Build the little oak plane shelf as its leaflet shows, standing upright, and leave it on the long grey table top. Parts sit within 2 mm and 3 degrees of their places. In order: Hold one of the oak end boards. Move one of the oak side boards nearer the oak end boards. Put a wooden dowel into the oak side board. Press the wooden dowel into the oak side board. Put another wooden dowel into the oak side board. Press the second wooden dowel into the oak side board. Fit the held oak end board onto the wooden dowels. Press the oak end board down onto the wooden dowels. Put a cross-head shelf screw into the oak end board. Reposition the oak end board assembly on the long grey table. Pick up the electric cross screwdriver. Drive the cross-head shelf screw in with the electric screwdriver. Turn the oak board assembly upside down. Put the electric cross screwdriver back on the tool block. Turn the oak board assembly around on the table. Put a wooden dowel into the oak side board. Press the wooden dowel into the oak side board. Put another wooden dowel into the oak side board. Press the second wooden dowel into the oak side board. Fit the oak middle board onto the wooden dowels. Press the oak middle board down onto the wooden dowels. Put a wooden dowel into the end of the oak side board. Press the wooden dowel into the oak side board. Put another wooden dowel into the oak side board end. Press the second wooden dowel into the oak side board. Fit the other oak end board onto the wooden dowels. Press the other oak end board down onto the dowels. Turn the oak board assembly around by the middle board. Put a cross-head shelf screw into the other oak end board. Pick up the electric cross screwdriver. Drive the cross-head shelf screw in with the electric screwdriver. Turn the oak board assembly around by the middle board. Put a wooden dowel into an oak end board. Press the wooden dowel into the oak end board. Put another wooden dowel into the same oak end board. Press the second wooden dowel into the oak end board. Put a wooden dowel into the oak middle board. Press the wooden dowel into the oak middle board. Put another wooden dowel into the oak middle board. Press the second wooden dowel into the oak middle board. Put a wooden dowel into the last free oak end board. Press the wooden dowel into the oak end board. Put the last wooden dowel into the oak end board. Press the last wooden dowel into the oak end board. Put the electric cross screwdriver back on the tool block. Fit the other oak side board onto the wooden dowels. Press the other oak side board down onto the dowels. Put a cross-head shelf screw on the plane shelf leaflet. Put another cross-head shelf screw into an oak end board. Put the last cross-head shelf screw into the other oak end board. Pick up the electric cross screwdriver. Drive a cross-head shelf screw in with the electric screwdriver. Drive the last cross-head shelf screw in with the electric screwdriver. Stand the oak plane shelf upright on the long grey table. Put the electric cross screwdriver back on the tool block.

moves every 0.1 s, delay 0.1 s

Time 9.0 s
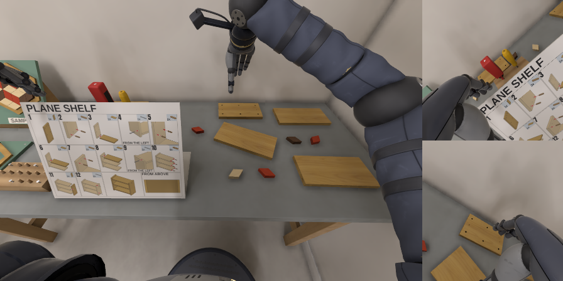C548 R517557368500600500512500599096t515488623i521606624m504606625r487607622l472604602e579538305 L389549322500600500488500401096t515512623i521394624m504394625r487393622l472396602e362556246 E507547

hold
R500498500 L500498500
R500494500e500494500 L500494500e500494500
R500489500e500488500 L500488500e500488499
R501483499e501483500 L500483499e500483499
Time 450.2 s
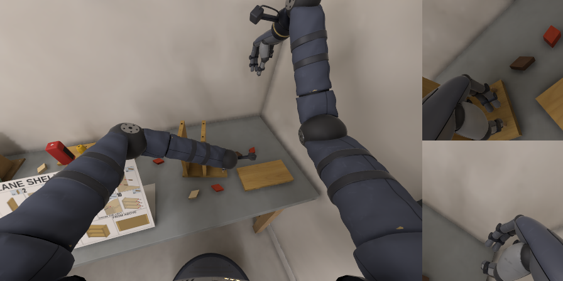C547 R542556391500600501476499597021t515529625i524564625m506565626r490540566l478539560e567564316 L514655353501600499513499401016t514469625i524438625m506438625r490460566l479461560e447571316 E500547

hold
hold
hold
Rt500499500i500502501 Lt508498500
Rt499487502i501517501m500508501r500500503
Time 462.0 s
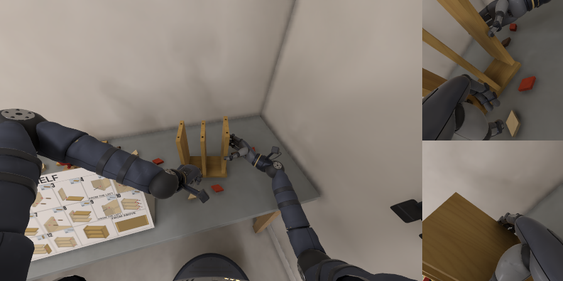C547 R515625356400496498498499600096t515487621i521617617m504617618r487616616l472611598e570631253 L483637317500600500463500407021t515471625i524436625m506435625r490460566l479461560e401553305 E500547

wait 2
R499499500
R499500500500499500500e506498503
R500501500t500526504i500490504e509497503
R500502500e507498502
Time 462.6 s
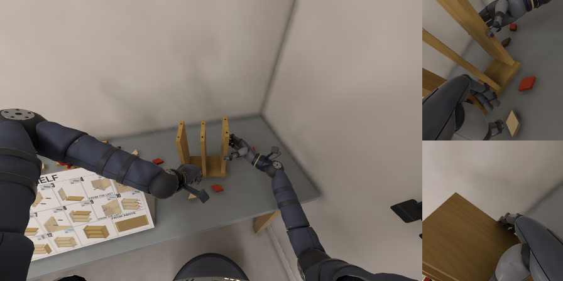C547 R515625356400496497497499600096t515487621i521617617m504617618r487616616l472611598e571631254 L483637317500600500463500407021t515471625i524436625m506435625r490460566l479461560e401553305 E500547

R500502500e504499501
R500502500
R500503499
R500504499
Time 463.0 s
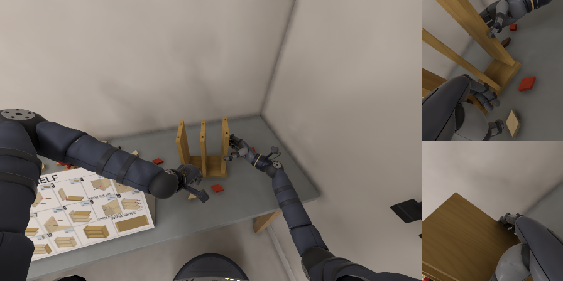C547 R515626356400496497497499600096t515487621i521617617m504617618r487616616l472611598e573630254 L483637317500600500463500407021t515471625i524436625m506435625r490460566l479461560e401553305 E500547

hold
hold
Rt497526504
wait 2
R499503499
hold
R499503498
R500503498t496526504r500494502
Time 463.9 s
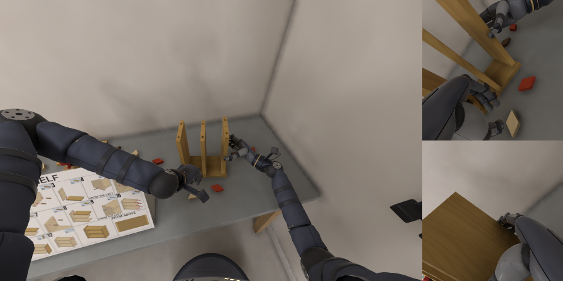C547 R515626356400496497497498600096t517487621i521617617m504617618r487616616l472611598e573630255 L483637317500600500463500407021t515471625i524436625m506435625r490460566l479461560e401553305 E500547

R501503498
hold
R501501500
R501501501
R501501502
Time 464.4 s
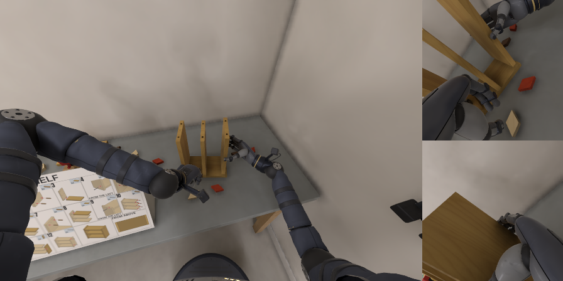C547 R515627356400496497497499600096t515487621i521617617m504617618r487616616l472611598e573631254 L483637317500600500463500407021t515471625i524436625m506435625r490460566l479461560e401553305 E500547

R499501502
R498501502
hold
R499501501
R499501500t496526503i500491503m501492502r501494502
